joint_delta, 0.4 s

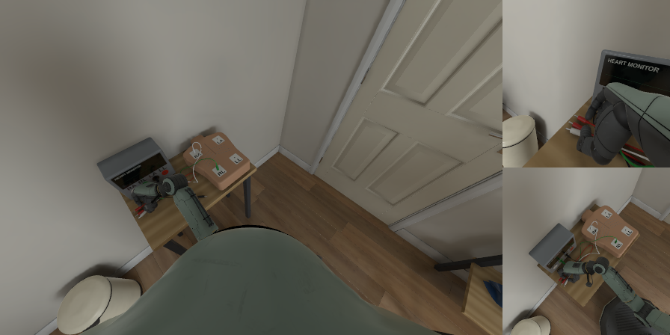R joints -37 12 101 38 -73 -8, 424 475 34, -31 40 -86, 56 81 17, 5, tips 22 39 128, 24 73 130, 8 53 89, -14 49 80. Torso joints 557. Base. Camera 104 -2 749, 60 -2 -80, -3 -100 0

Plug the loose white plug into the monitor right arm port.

R496496497499508498501i500500500m500500499r500500500 B500500500
